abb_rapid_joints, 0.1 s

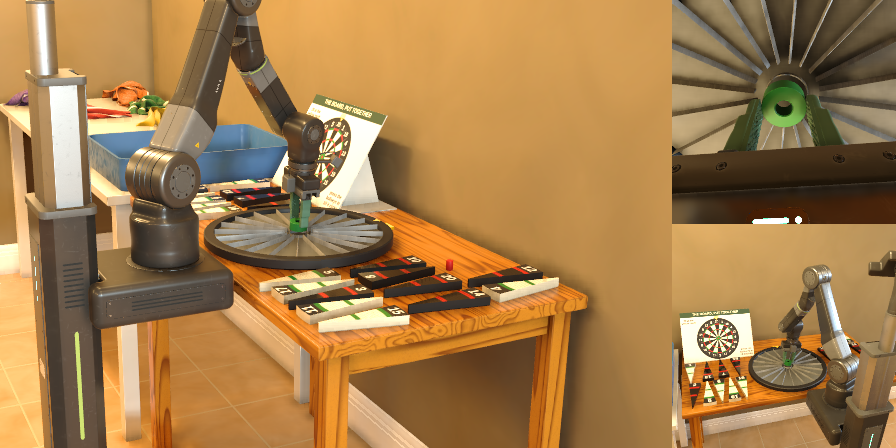R joints -25 37 105 11 36 16, 443 134 58, 0 12 -99, 1 -99 -12, 43. Torso joints 446. Base. Camera -553 -1919 700, 45 85 -28, 88 -47 2
MoveAbsJ [-24.9,36.7,105.0,10.6,35.9,16.0], vmax, fine, tool0;
g_MoveTo 43.0;
Set_torso [446.1];
Set_base [0.0,0.0,0.0];

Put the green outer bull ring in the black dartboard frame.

MoveAbsJ [-24.9,37.1,104.8,10.7,35.6,16.0], vmax, fine, tool0;
g_MoveTo 33.1;
Set_base [0.1,0.0,0.0];
